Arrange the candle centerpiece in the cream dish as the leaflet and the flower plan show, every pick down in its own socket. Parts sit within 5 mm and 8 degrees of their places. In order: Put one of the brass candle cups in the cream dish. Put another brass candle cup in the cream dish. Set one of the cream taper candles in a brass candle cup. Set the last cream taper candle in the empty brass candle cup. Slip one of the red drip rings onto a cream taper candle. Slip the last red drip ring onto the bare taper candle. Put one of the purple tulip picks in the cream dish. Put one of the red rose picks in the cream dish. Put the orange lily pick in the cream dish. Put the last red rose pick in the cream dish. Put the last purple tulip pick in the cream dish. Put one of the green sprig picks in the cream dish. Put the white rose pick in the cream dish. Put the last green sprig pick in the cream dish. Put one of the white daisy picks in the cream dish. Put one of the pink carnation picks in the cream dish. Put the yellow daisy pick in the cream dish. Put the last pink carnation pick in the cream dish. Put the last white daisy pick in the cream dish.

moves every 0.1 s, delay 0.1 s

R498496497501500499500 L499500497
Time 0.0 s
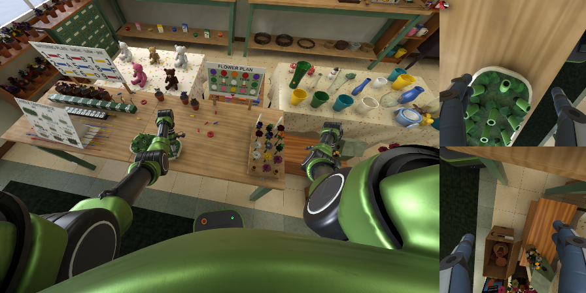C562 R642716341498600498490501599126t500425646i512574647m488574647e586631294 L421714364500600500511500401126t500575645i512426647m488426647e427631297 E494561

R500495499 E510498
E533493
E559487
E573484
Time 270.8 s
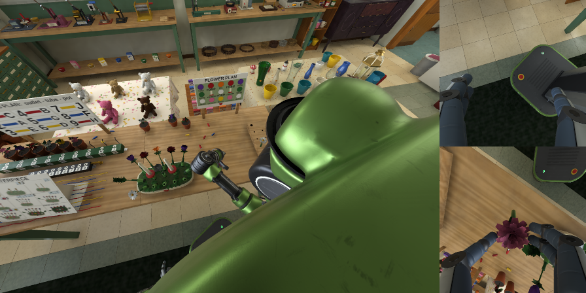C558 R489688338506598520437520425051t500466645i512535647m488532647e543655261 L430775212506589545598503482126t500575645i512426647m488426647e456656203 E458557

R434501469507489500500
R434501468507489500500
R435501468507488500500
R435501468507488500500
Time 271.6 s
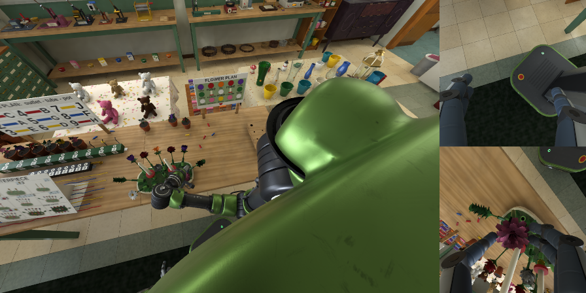C558 R445687318500592539458535416051t500466645i512535647m488532647e522656273 L431775212506589545598503482126t500575645i512426647m488426647e456656203 E458557

R437503468507489500500
R437503469507489500500
R436505470508489500500
R436507472508489500500
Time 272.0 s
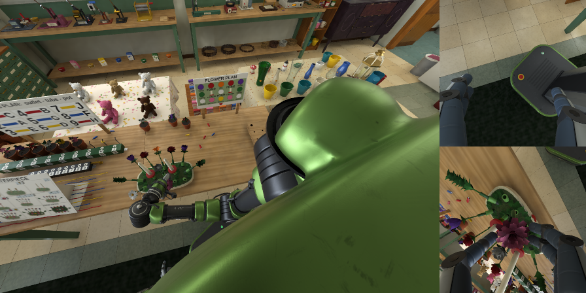C558 R424688308495588547469543415051t500466645i512535647m488532647e506654270 L431775212506589545598503482126t500575645i512426647m488426647e457656203 E458557

R437514476508488500500
R441519482508489500500
R454525492506491500500
R469525500504493500500
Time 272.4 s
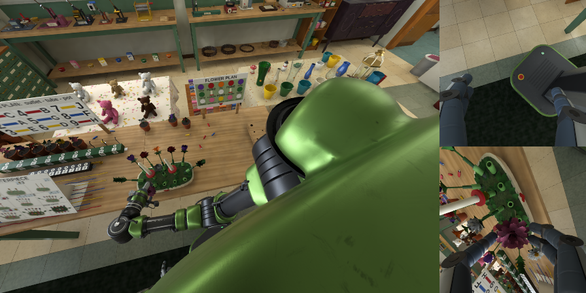C558 R402692300489583555481552417051t500466645i512535647m488532647e489648266 L431775213506589545598503482126t500575645i512426647m488426647e457656203 E458557

R485520503
R494511502
hold
hold
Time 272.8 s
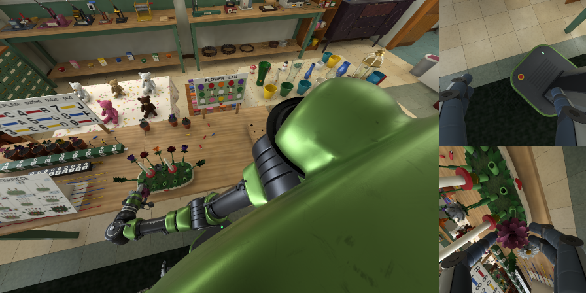C558 R394698301486581557486555418051t500466645i512535647m488532647e482644265 L431775213506589545598503482126t500575645i512426647m488426647e457656203 E458557

hold
hold
hold
hold
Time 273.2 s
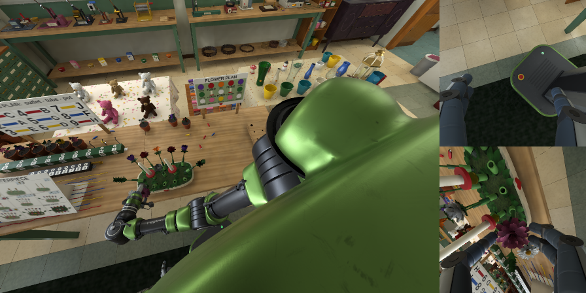C558 R394698301486581557486555418051t500466645i512535647m488532647e482644265 L431775213506589545598503482126t500575645i512426647m488426647e457656203 E458557

R499501499
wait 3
R499501499501500500500
R499503500502499502500
R499505501503498503500
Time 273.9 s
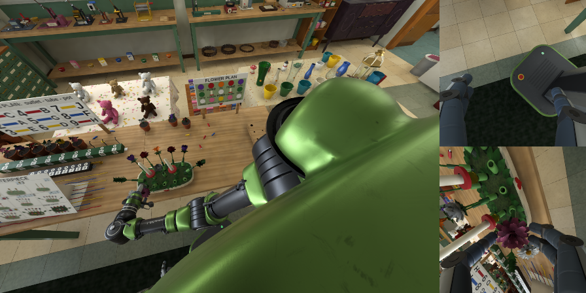C558 R393699301486581557486555418051t500466645i512535647m488532647e482644265 L431775213506589545598503482126t500575645i512426647m488426647e457656203 E458557

R500506502503497504500
R500507502503497504500
R500507502503498504500
R500507502
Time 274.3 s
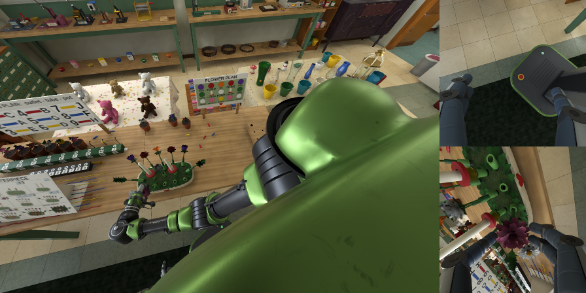C558 R393700302481579559486557419051t500466645i512535647m488532647e484645265 L431775213506589545598503482126t500575645i512426647m488426647e457656203 E458557

R500507503501499501500
R500507503
R500507503
R500506502
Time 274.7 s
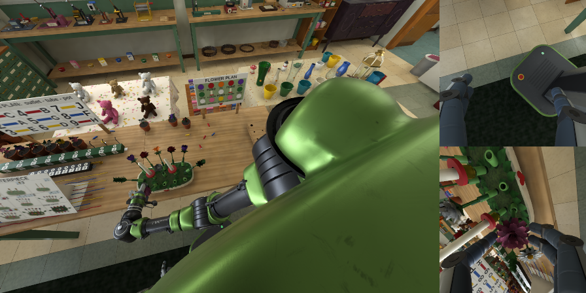C558 R393702304479577560485558420051t500466645i512535647m488532647e484645266 L431775213506589545598503482126t500575645i512426647m488426647e457656203 E458557

R500506502
R500507502
R500507503
R499507503
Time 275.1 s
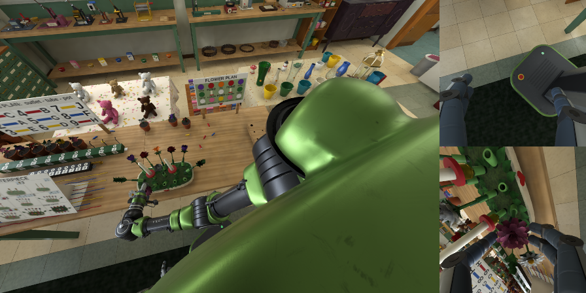C558 R393704305479577560486558420051t500466645i512535646m488532647e484645266 L431775213506589545598503482126t500575645i512426647m488426647e457656203 E458557

R500507503
R500507503
R500506503
R500506502
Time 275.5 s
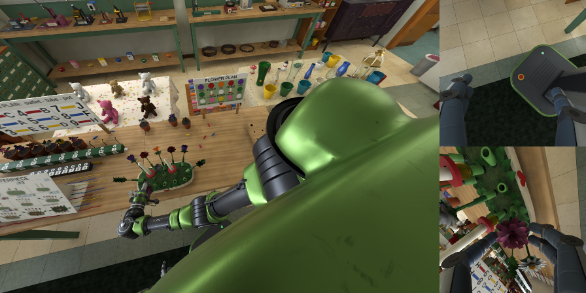C558 R393706306479577560485558420050t500466645i512535646m488532647e483645266 L431775213506589545598503482126t500575645i512426647m488426647e457656203 E458557

R500505501
hold
hold
hold
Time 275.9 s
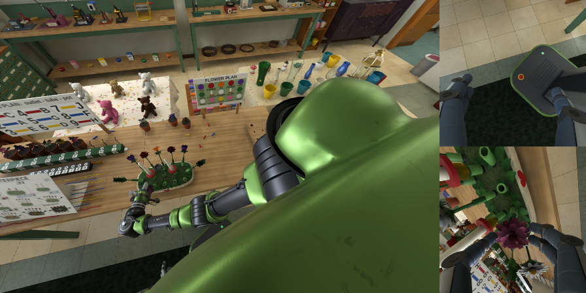C558 R393708308479577560486558420050t500466645i512535646m488532647e483645267 L431775213506589545598503482126t500575645i512426647m488426647e457656203 E458557

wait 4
Rt500502500i500497500m500498500
Rt500499500i500499500m500499500
Rt500498500i500502500m500502500
Rt500498500i500503500m500503500
Rt500497500i500505500m500505500
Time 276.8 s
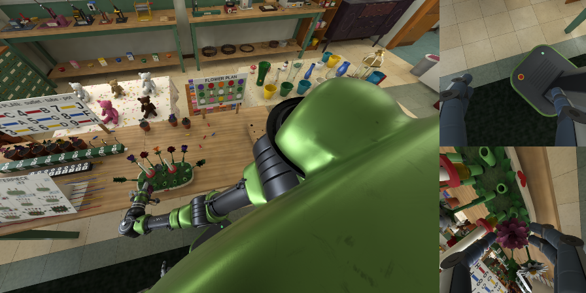C558 R393708308479577560486558420053t500464645i512536647m488533647e483645267 L431775213506589545598503482126t500575645i512426647m488426647e457656203 E458557

R500501499t500494500i500506500m500507500
Rt500495500i500504500
hold
hold
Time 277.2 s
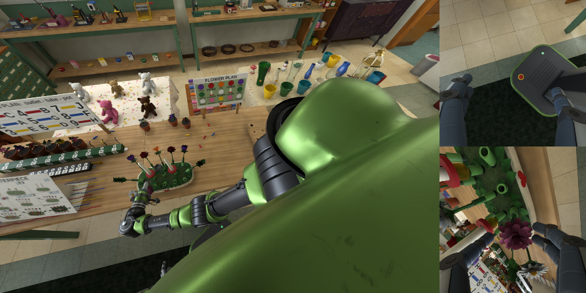C558 R393708308479577560486558420064t500459645i512541647m488540647e483645267 L431775212506589545598503482126t500575645i512426647m488426647e457656203 E458557

hold
R500495494
R500484487
R504474483500502500500
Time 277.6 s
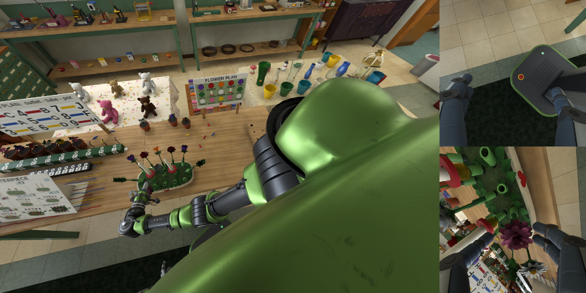C558 R394707307479577560486558420065t500458645i512541647m488541647e483645267 L431775212506589545598503482126t500575645i512426647m488426647e457656203 E458557

R512469484499504501500
R526469491497508503500
R542473501496512505500
R554479512495515506500
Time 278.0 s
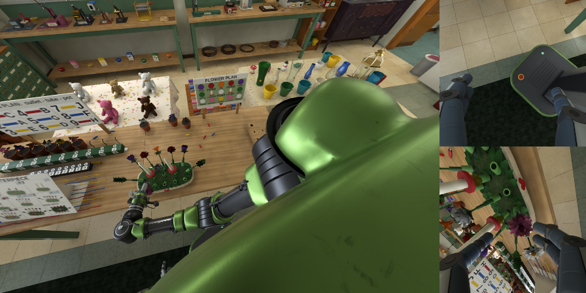C558 R399697303480578559480556419065t500458645i512541647m488541647e489648266 L431775213506589545598503482126t500575645i512426647m488426647e457656203 E458557

R560487520494516506500
R561492525494516506500
R561495527494516505500
R561497528495516505500
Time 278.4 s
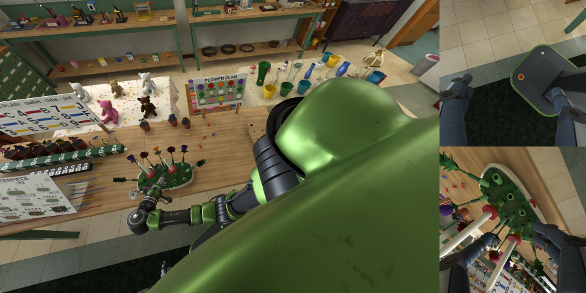C558 R419692310484581556461547421065t500458645i512541647m488541647e504653269 L431775212506589545598503482126t500575645i512426647m488426647e457656203 E458557

R561499528495516505500
R561500528495516505500
R561500528496516505500
R561500528496516504500
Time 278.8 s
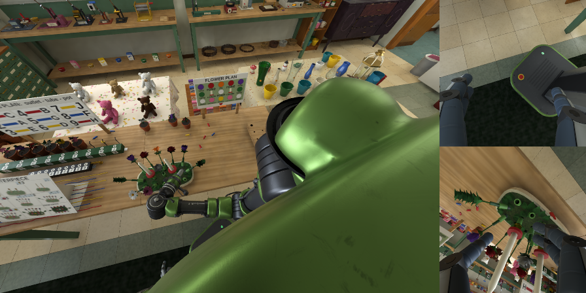C558 R440691320489584553444539427065t500458645i512541647m488541647e520656272 L431775212506589545598503482126t500575645i512426647m488426647e457656203 E458557

R561500528496516504500
R561500527496517504500
R561500526496517504500
R561500525496518504500
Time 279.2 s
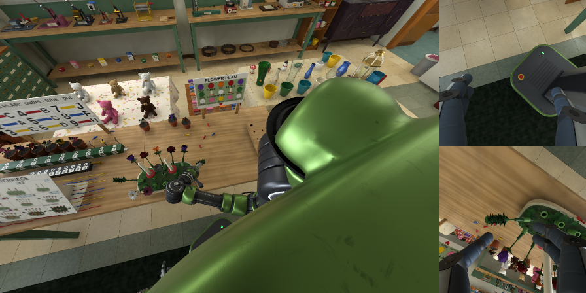C558 R461691330494587549429531437065t500458645i512541647m488541647e534656271 L431775212506589545598503482126t500575645i512426647m488426647e456656203 E458557

R562499525496518504500
R562499525496518504500
R562499525495518504500
R562499525495518503500
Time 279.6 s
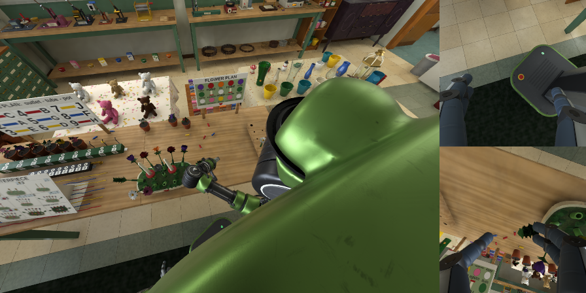C558 R483691339499589545416524451065t500458645i512541647m488541647e544655265 L431775212506589545598503482126t500575645i512426647m488426647e456656203 E458557

R562499525495518503500
R562500524495518503500
R563500523496518503500
R564500523496518503500
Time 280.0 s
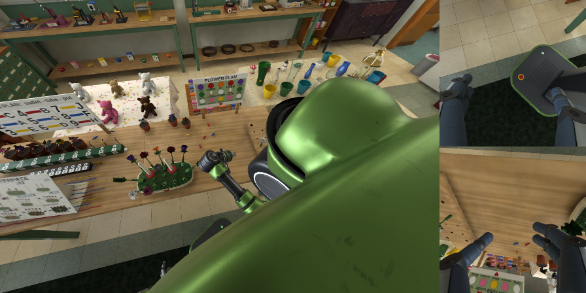C558 R504691348504593538406516469065t500458645i512541647m488541647e544654256 L430775212506589545598503482126t500575645i512426647m488426647e456656203 E458557

R564500523496518503500
R564501522497518503500
R564501522497518502500
R565502522497518502500
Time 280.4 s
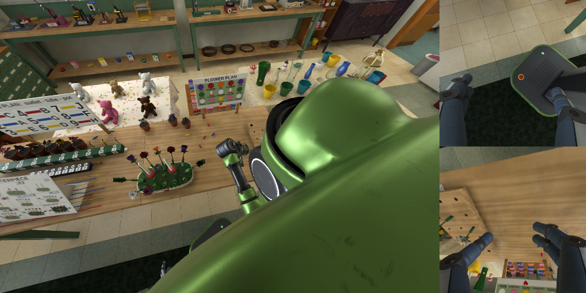C558 R526691356507595532401511489065t500458645i512541647m488541647e536654253 L430775212506589545598503482126t500575645i512426647m488426647e456656203 E458557

R565502523496518502500
R565502524496518503500
R565501525496517503500
R565501525496517503500
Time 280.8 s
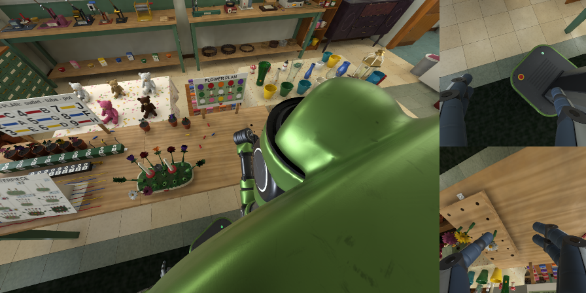C558 R548691364509596526401506509065t500458645i512541647m488541647e528656261 L431775212506589545598503482126t500575645i512426647m488426647e456656203 E458557

R565502525495517503500
R565503525495518504500
R564505525495518504500
R562510524495518504500
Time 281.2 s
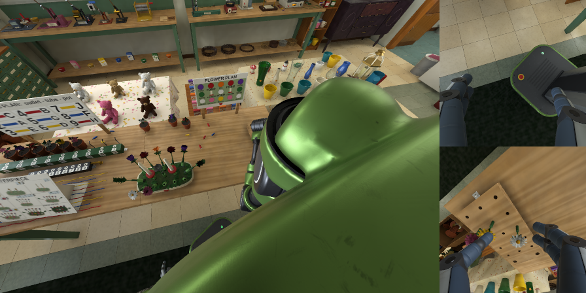C558 R573693374508598517405502532065t500458645i512541647m488541647e531656284 L430775212506589545598503482126t500575645i512426647m488426647e456656203 E458557

R560517523495518504500
R550523518496516504500
R536526512497512502500
R521522506498507501500
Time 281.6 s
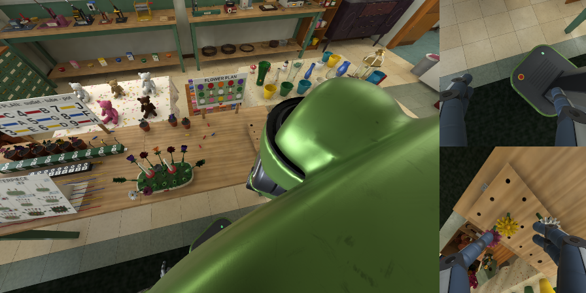C558 R589699380505599511412499548065t500458645i512541647m488541647e537652298 L430775212506589545598503482126t500575645i512426647m488426647e456656202 E458557

R509514501
R503505499
hold
hold
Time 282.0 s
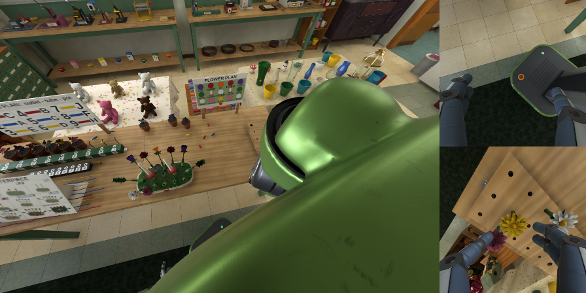C558 R593703381505599509414500551065t500458645i512541647m488541647e541650302 L430775212506589545598503482126t500575645i512426647m488426647e456656202 E458557

hold
hold
hold
R500499498
hold
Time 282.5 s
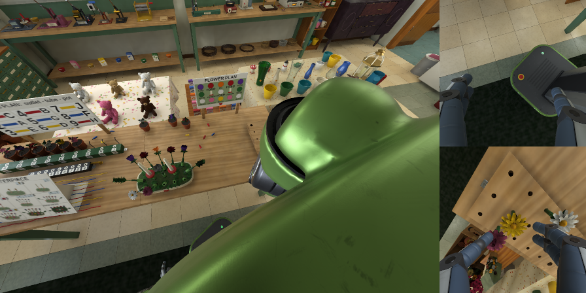C558 R593703381505599509414500551065t500458645i512541647m488541647e540650302 L430775212506589545598503482126t500575645i512426647m488426647e456656202 E458557

hold
hold
R499508498
R499516497
R499522497500501500500
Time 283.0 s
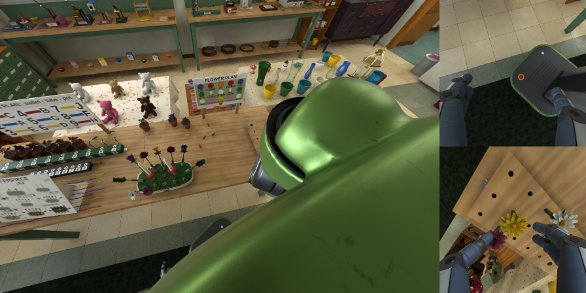C558 R593704381505599509414500551065t500458645i512541647m488541647e541650302 L430775212506589545598503482126t500575645i512426647m488426647e456656202 E458557

R499521497
R499515498
hold
R500502498
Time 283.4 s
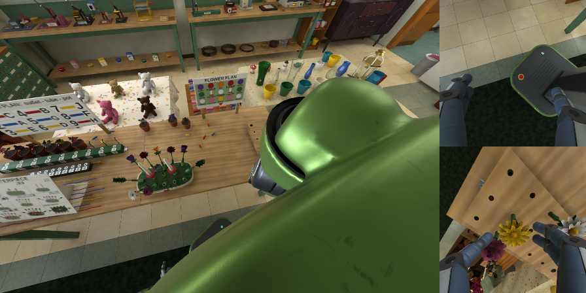C558 R593711381506599509415500552065t500458645i512541647m488541647e540650302 L430775212506589545598503482126t500575645i512426647m488426647e456656202 E458557

hold
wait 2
Rt500505500i500496500m500496500
Ri500495500m500495500
Rt500505500i500495500m500495500
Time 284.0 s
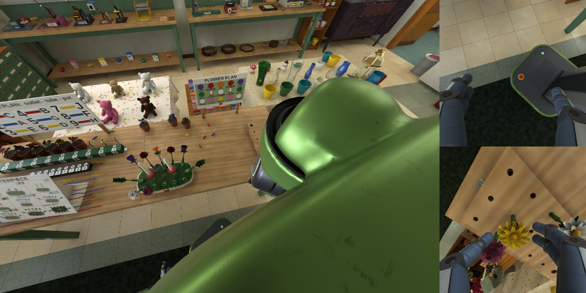C558 R593711381506599509415500552062t500460645i512540647m488539647e540650302 L430775212506589545598503482126t500575645i512426647m488426647e456656202 E458557

Rt500505500i500495500m500495500
Rt500505500i500495500m500495500
Rt500505500i500495500m500495500
Rt500504500i500495500m500495500
Rt500499500i500495500m500500499
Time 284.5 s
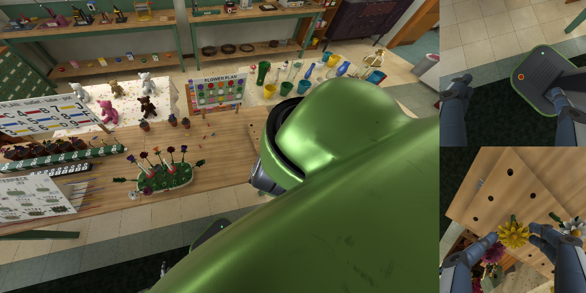C558 R593711381506599509415500552049t500467645i512533647m488534647e540650302 L430775212506589545598503482126t500575645i512426647m488426647e456656202 E458557

Rt500501500i500499500m500499500
Rt500505499i500498499m500496499
R500498498t500507499i500498499m500495499
R500488498i500497499
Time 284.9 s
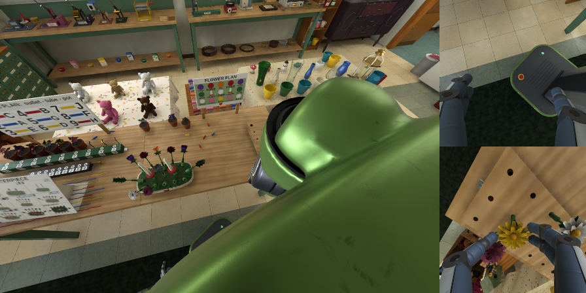C558 R593711381506599509415500552048t500467645i512532646m488533647e540650302 L430775212506589545598503482126t500575645i512426647m488426647e456656202 E458557

R500477498
R498468498501500500500
R493465496502501500500
R479467491505503502500
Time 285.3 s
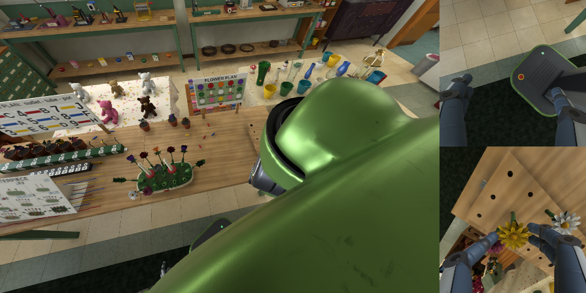C558 R593703381506599510415500552048t500467645i512531646m488533646e540651302 L430775212506589545598503482126t500575645i512426647m488426647e456656202 E458557

R464472486507505503500
R450482481510507504500
R441491479511508504500
R437500477512509505500
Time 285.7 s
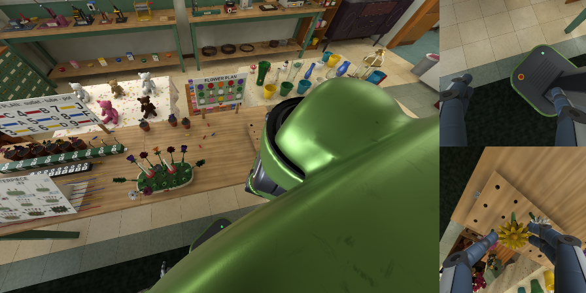C558 R580694377504598518418492557048t500467645i512531646m488533646e536653295 L430775212506589545598503482126t500575645i512426647m488426647e456656202 E458557

R435505477512508505500
R435509476512508505500
R435511476512508505500
R436511476511509506500
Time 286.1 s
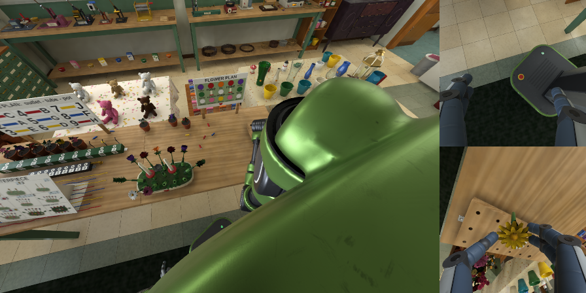C558 R558696370502595532425480563048t500467645i512531646m488533646e529656279 L430775212506589545598503482126t500575645i512426647m488426647e456656202 E458557

R436511475511509507500
R436510475510509508500
R435510474509508508500
R436509473508509508500
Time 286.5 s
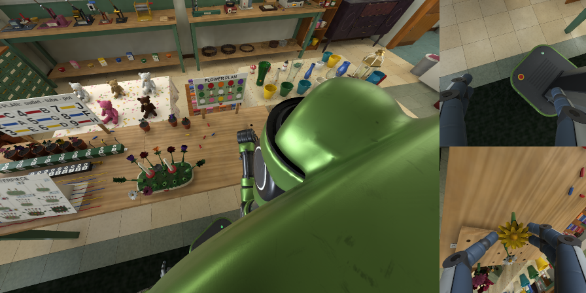C558 R536699363500590544434467567048t500467645i512531646m488533646e528656263 L430775212506589545598503482126t500575645i512426647m488426647e456656203 E458557

R437509471508509509500
R438508469507510509500
R438507466506510510500
R439505463505510510500
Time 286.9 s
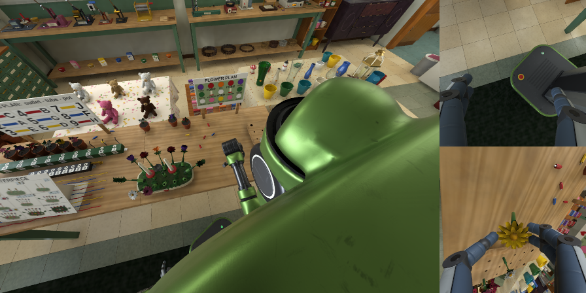C558 R515701354497585552445455571048t500467645i512531646m488533646e533654254 L431775212506589545598503482126t500575645i512426647m488426647e456656203 E458557

R441503461504510510500
R442500459503510510500
R443497458502510510500
R444495457501510510500
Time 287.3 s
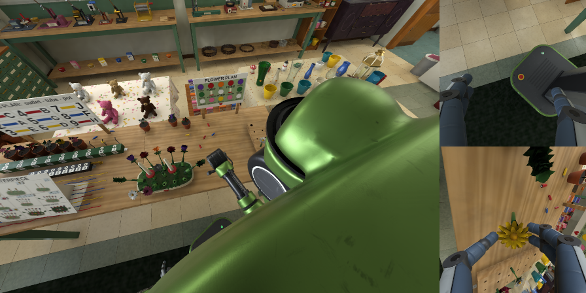C558 R492701340495582557461445574048t500467645i512531646m488533646e545653253 L430775212506589545598503482126t500575645i512426647m488426647e456656203 E458557

R445493455500510510500
R445491455499511510500
R445490455498511510500
R444489457497511509500
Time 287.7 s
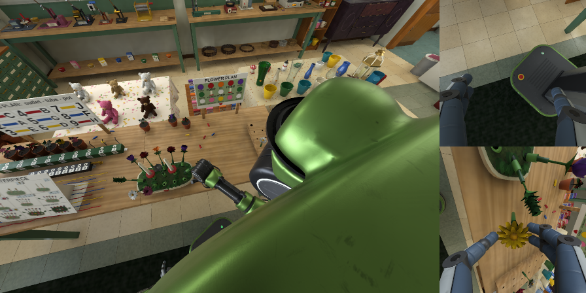C558 R476698327494581559475442578048t500467645i512531646m488533646e548653259 L430775212506589545598503482126t500575645i512426647m488426647e456656203 E458557

R443488459497511508500
R441487462497511507500
R439486464496511507500
R438486467496511507500
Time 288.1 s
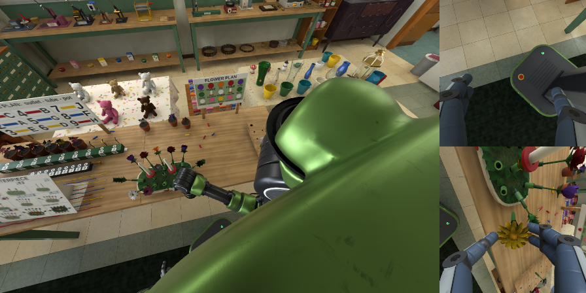C558 R457694314495582557491443581048t500467645i512531646m488533646e541655268 L430775212506589545598503482126t500575645i512426647m488426647e456656203 E458557

R437486470497511506500
R435489473497511506500
R435492476497510505500
R435500481496510505500
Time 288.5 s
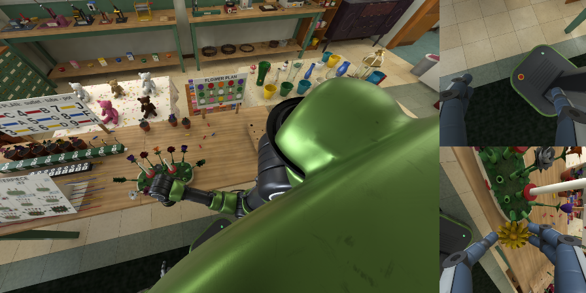C558 R436689305496583555506445583048t500467645i512531646m488533646e524656273 L431775212506589545598503482126t500575645i512426647m488426647e456656203 E458557

R438508487496509504500
R450516496497507503500
R465519503498504502500
R482515504499502502500
